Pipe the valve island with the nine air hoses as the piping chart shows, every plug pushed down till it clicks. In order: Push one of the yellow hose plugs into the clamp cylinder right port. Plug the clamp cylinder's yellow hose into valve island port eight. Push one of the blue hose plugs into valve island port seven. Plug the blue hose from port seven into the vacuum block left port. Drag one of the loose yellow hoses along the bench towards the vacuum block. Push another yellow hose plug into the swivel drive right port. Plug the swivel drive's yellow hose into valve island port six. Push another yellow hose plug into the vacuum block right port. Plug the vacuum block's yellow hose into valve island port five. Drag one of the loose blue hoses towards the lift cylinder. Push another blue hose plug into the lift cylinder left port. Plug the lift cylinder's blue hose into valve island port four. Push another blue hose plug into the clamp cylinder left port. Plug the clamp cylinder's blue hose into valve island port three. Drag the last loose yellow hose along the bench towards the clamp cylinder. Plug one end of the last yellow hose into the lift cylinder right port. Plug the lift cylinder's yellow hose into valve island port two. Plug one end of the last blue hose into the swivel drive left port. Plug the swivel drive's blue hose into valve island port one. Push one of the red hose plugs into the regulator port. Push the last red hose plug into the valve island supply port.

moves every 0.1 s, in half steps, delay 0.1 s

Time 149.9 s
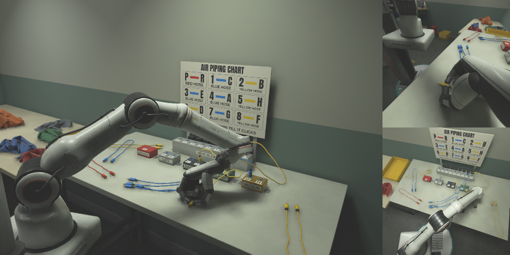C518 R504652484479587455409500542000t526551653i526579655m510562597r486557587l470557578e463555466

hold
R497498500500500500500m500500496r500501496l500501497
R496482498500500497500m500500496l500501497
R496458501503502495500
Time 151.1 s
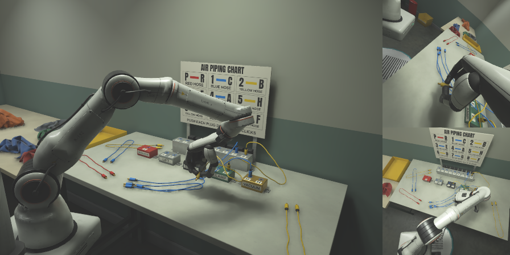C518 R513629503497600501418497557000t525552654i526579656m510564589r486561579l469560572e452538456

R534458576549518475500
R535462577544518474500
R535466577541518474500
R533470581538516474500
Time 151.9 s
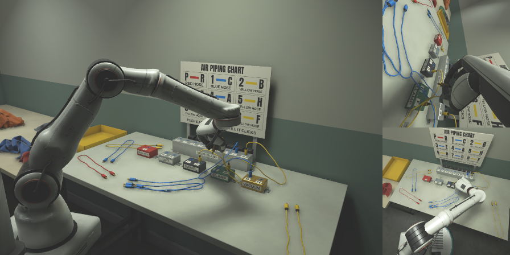C518 R531614540538578550431487572000t526552654i529579656m510564589r486561579l469560572e442529453

R531488586520516471500
R534492586517516473500
R534496586514516473500
R533498587511516473500
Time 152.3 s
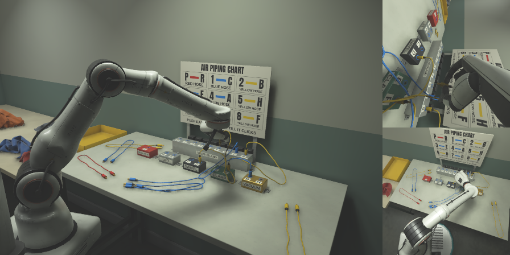C518 R540612559557562553438490578000t526552654i529579656m510564589r486561579l469560572e441530458

R531502586507514474500
R527506577504514476500t503515493i500486492
R521512563502512480500t501516493i500485492
R513522544501508489500
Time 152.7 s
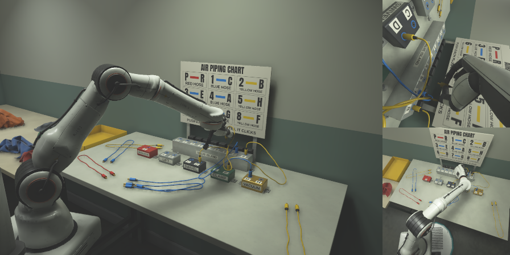C518 R548612576572550548446498584000t526552654i528579656m510564589r486561579l469560572e442534466

R506536523499504496500
R502540509
R497528503498500501500
R496516501t501512494i502488494m500501500
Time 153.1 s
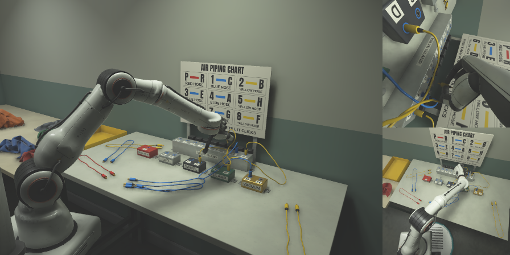C518 R550619580575548545448500586000t525552654i526579656m510564589r486561579l469560572e444538471

R497504500t501509496i502490496
Rt500507497i501492497
hold
hold
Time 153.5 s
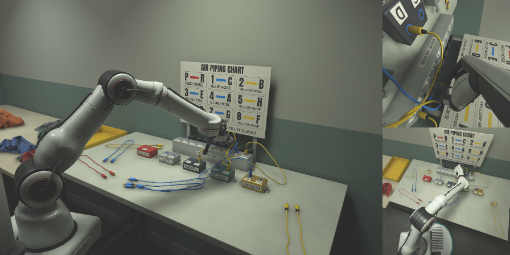C518 R550621580575549545448501586000t525552655i526579657m510564589r486561579l469560572e445539471

hold
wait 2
R502512499505500503500
R502526499508500506500
R503528497t501509496i502491495
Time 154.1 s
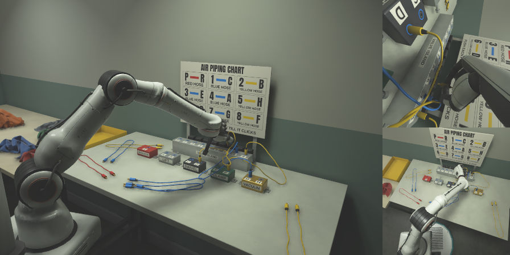C518 R550623580574549546448498586000t524551655i526579657m510564589r486561579l469560572e447540472

R500516497
R497514497t501508497i502492496
R496514498
R499512498
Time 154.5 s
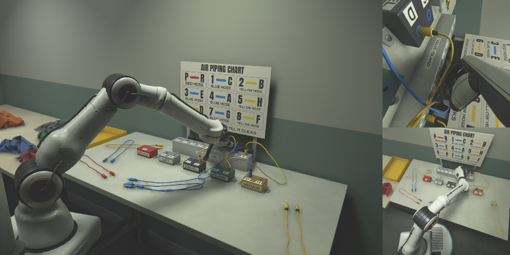C518 R551627580573549547448496586000t525552655i526579657m510564589r486561579l469560572e448542472

R499508498
R499506498t501509496i501491495
Rt501510495i501489494
Rt502512495i502488494
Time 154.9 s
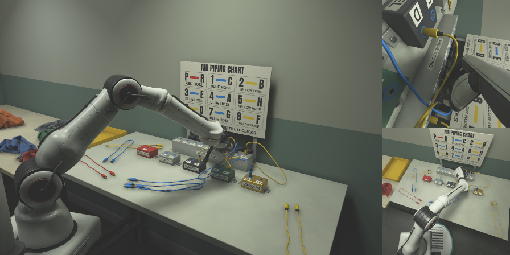C518 R551629581574549547448496586000t524552655i526579657m510564589r486561579l469560572e448543473

Rt502514494i503486493
Rt502515493i503485492
Rt502517492i503483491
hold
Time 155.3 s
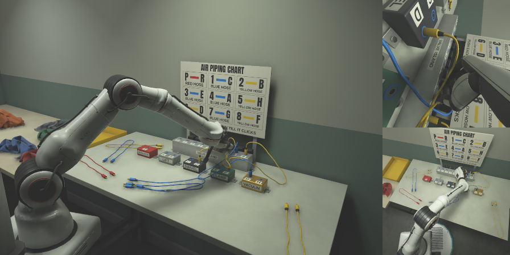C518 R551629581573549547448496586000t524552655i527579657m510564589r486561579l469560572e449543473

hold
R499506498
R499512498
R499516498
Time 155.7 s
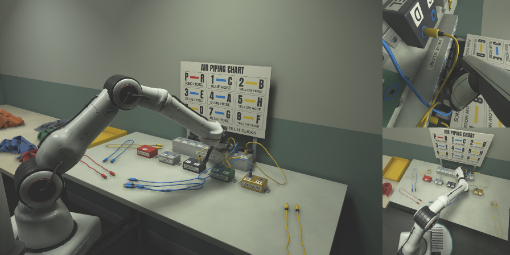C518 R551629581574549547448496586000t524552655i527579657m510564589r486561579l469560572e449543473

R497520497
hold
R499518496
R498516494
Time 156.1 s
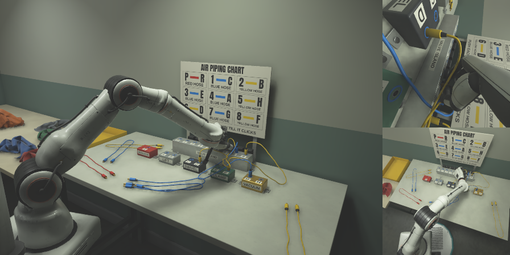C518 R550631581574549547448496586000t523552655i527579657m510564589r486561579l469560572e449543473

R495514494
R495514494
R495516494
hold
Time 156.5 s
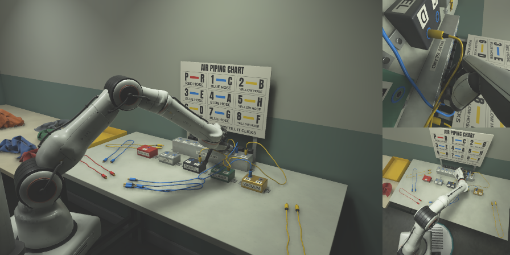C518 R550631580574549547448496586000t522552655i526579657m510564589r486561579l469560572e449543473

R496518495
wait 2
R497508497
R497500500t504511494i502489493m500499504r500499502l501498503
R497498500t503500498i499500497m499499508r500498506l501499505
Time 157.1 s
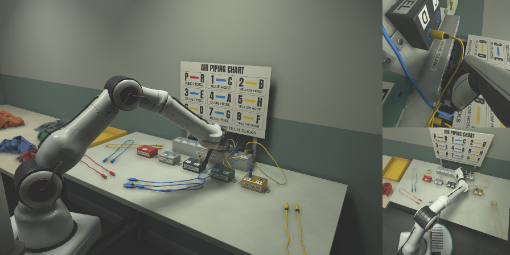C518 R550631580574549547448496586000t522552655i526579658m510564589r486561579l469560572e449543473

Rt502493501i498509499m499497512r500495510l501497510
R496498498t502492501i498510500m499498512r500497511l500498505
R495494497t502492501i499508501r500499507l500499503
R488488492i500503500r500500503l500500502
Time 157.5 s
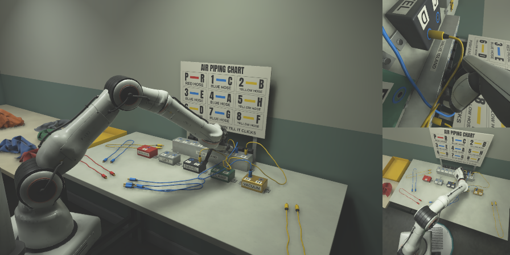C518 R550632580573549547448496586008t524546655i525588657m509561603r486556591l469557581e449543473

R481482487m500501502r500500502
R475470482t500499500i500499500l501500502
R472460482l501500502
R473456483t500502500l501499501
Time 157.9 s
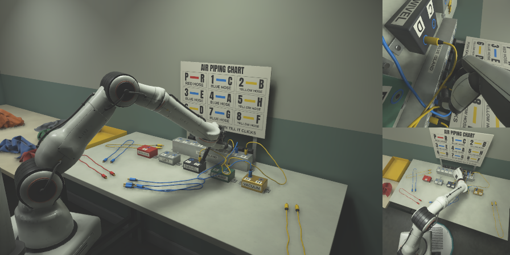C518 R547628578574549547448496586012t525542655i525590657m509562605r486557594l469557583e446539471

R480460488l500499501
R488476495t500502500l500499501
Rt499501500
R499498498
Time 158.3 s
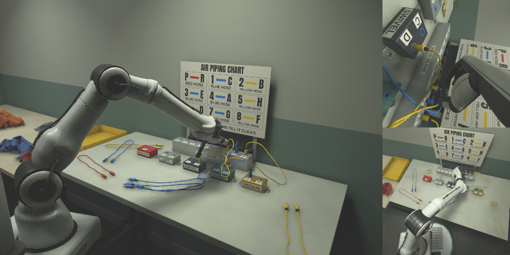C518 R543621576574549547448496586010t525544655i525589657m509562606r486557594l469556584e441534468

hold
hold
hold
R484496490
R467496478500500503500
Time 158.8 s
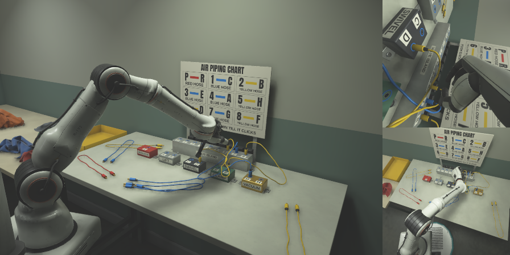C518 R543621576573549547448496586009t524545655i525589657m509562606r486557594l469555585e440533468

R441490463498498504500
R425482453
R420472449497500503500
R425468453497500505500
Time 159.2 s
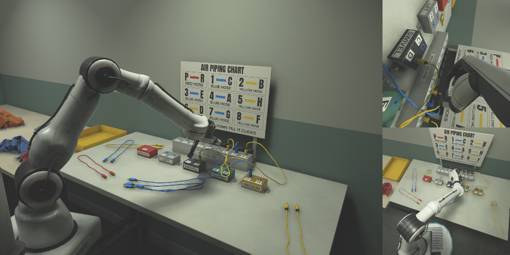C518 R532619569572551547448496585009t524545655i525589657m509562606r486557594l469555585e433527463

R446472466
R467480478497500503500
R487490490497500503500
R496496498
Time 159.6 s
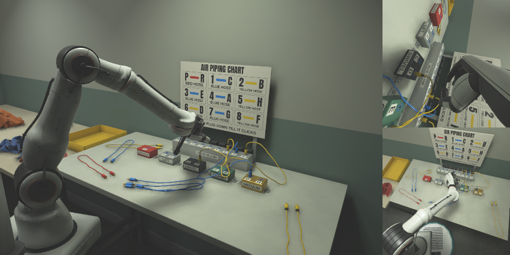C518 R520613561571552546448496585009t524545655i525589657m509562606r486557594l469555585e422520455

hold
hold
B500501500
B503509500
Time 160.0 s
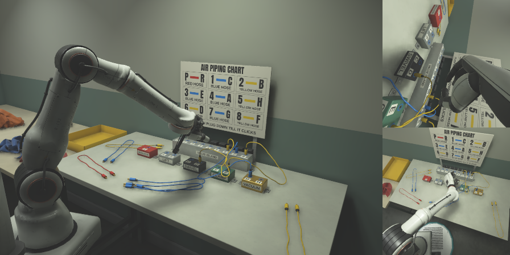C518 R519613561571554546448496585009t524545655i525589657m509562606r486557594l469555585e422520455

B509523500
B513536500
B514541500
B512535500
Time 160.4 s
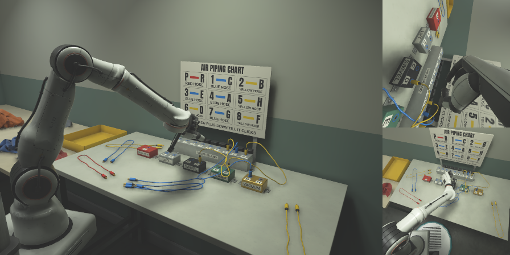C518 R509613568571554546447496585009t524545655i525589657m509562606r486557594l469555585e410520463

B508520500
hold
hold
hold
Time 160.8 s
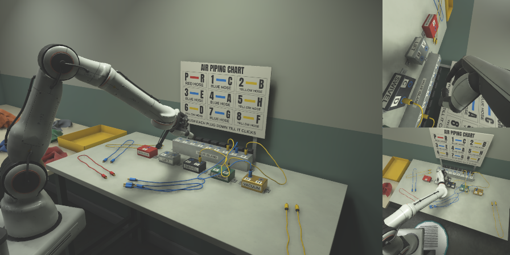C518 R503613572571553546448496585009t524545655i525589657m509562606r486557594l469555585e405520466

hold
hold
R502498493501504502500
R510500487502510506500
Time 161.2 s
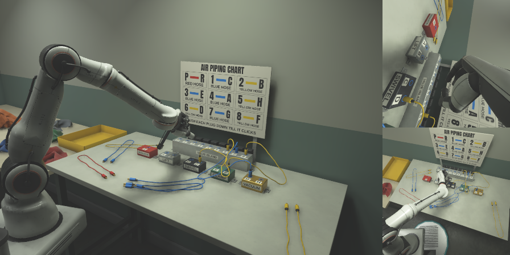C518 R503613572571554546448496585009t524545655i525589657m509562606r486557594l469555585e406520466

R521504475503518510500
R531508465504524515500
R539508455507530518500
R543508449508536519500
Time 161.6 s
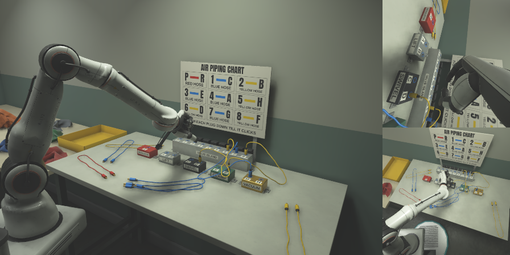C518 R508615567572558538459491591009t524545655i525589657m509562606r486557594l469555585e406520465

R547508446509538521500
R547508446511538520500
R548510448511538520500
R548510448510538518500
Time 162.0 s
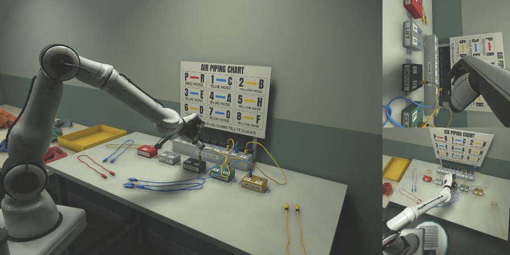C518 R518617555570567523487479597009t524545655i525589657m509562606r486557594l469555585e406520464

R548508448510538518500
R547508446512536518500
R548510445512536518500
R549510447512538518500
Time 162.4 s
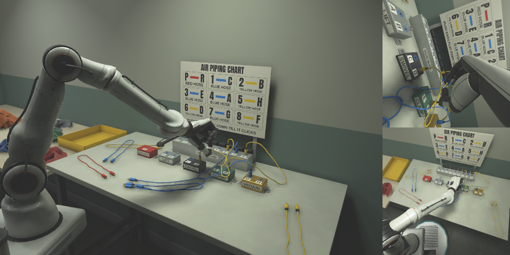C518 R528620543564576511518472594009t524545655i525589657m509562606r486557594l469555585e409520463

R551508445514538517500
R550508444514536517500
R550510444515536516500
R551508443517534514500
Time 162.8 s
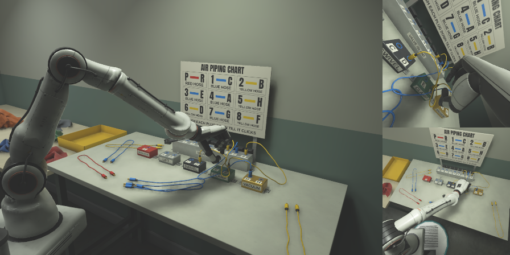C518 R540624529552585503550467580009t524545655i525589657m509562606r486557594l469555585e414523463

R548508442516532513500
R550508441516532513500
R551508443517534512500
R550508441519534510500
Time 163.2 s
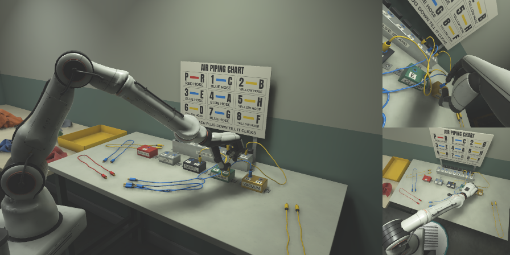C518 R548627519544590502569465563009t524545655i525589657m509562606r486557594l469555585e418524462

R550508441519532510500
R550508438519532513500
R555508437522540521500
R555506437524546527500
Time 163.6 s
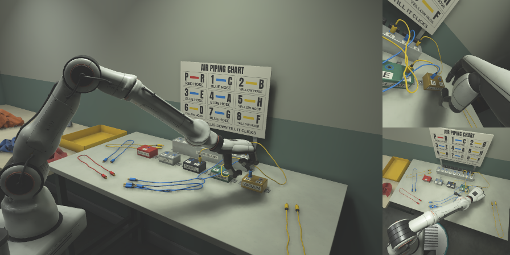C518 R559630507535593506586465538009t524545655i525589657m509562606r486557594l469555585e425528461

R553506436525542524500
R554504433524536517500
R551508433524534511500
R548510435523532509500
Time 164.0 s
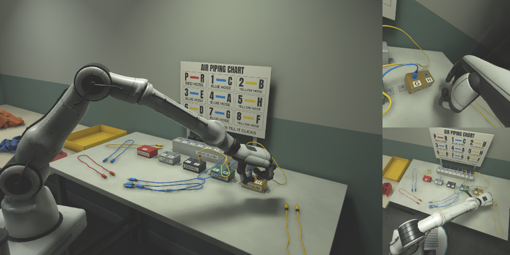C518 R571633493520596517598479500009t524545655i525589657m509562606r486557594l469555585e435535458

R548512435523532509500
R549514437525532508500
R544514440525532508500
R538512446524528507500
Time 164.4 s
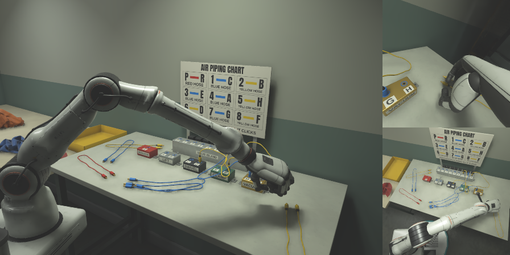C518 R580636482518594529597488477009t524545655i525589657m509562606r486557594l469555585e441540455

R531510456518522503500
R522514469513516503500
R510522484505508503500
R504528492501504502500
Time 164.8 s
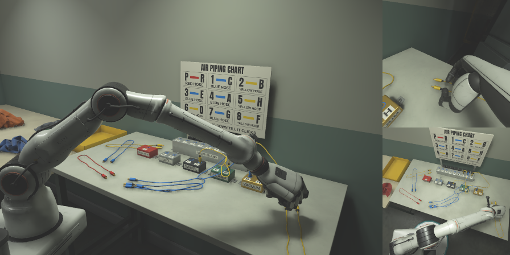C518 R588640473519590540591499459009t524545655i525589657m509562606r486557594l469555585e447547451

R502524499500502500500
R498516501498500501500
R498506501
R497500500500500500500
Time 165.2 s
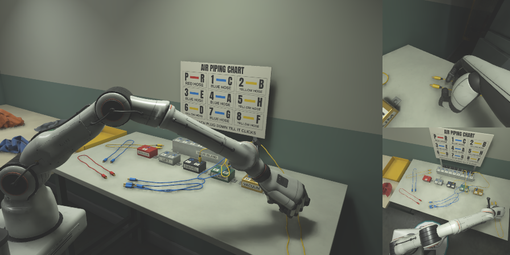C518 R588645473518590540591500459009t524545655i525589657m509562606r486557594l469555585e449549451

hold
hold
hold
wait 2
R504504505504492499500
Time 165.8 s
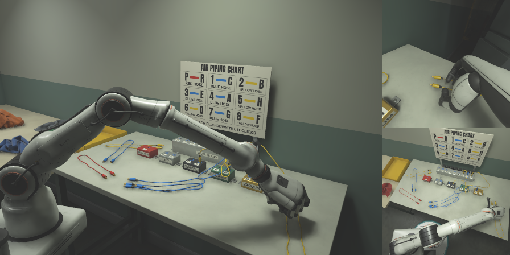C518 R588645472518590540591500459009t524545655i525589657m509562606r486557594l469555585e449549451

R511512507510484497500
R515518506512480495500
R513516513509486495500
R509516521
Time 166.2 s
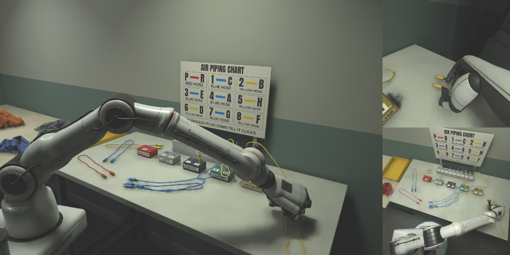C518 R591648475515587547595500470009t524545655i525589657m509562606r486557594l469555585e453554448

R506516526
R505510525
R503506513
R499504506
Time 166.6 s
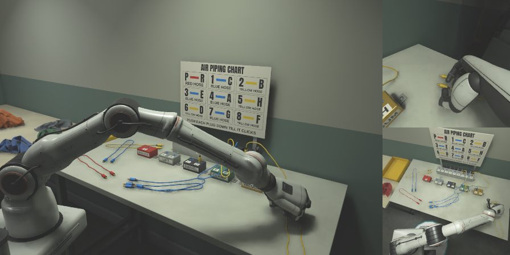C518 R592651479515587548595500470009t524545655i525589657m509562606r486557594l469555585e454557450

R497506500
R497510500
R497510500
hold
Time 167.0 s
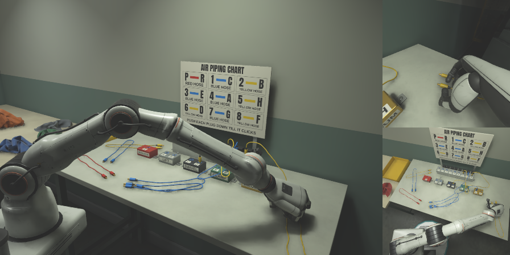C518 R592652479516586548595499469009t524545655i525588656m509562606r486557594l469555585e454557450

Ri499502501
hold
hold
hold
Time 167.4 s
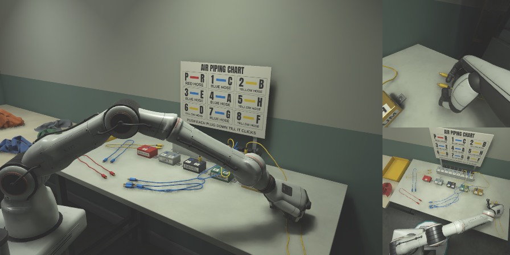C518 R592652479516586548595499469009t524545655i525588656m509562606r486557594l469555585e454557450

Rt500502500i500499501
Rt500505500i500496501
hold
Rt500504500i501495500
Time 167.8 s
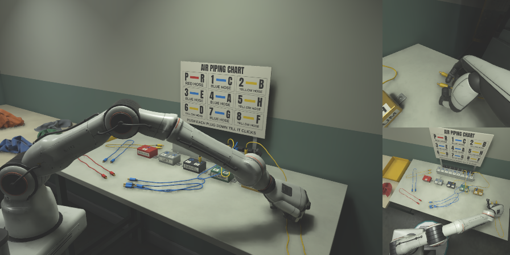C518 R592652479516586548595499469005t524548655i525586657m509562606r486557594l469555585e454558450

R497504503t500503500i501494500
hold
Rt500503500i500495500
Rt500503497i500495497m500500498r500501498l501500499
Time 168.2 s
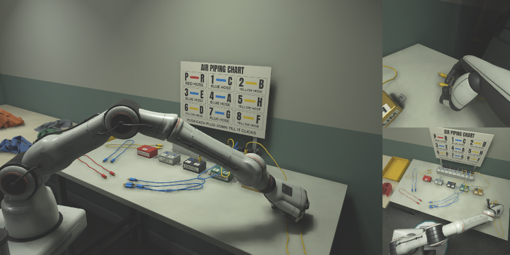C518 R592652479516586548595500469000t525551655i526581657m509562606r486557594l469555585e454558450

Rt501509495i502490494m500499495r500500496l501501496
Rt502515492i503486491r500500496
Rt502514493m500500495r500500496l501501496
Rt502515493i502486493m500500495r500500496l501501496
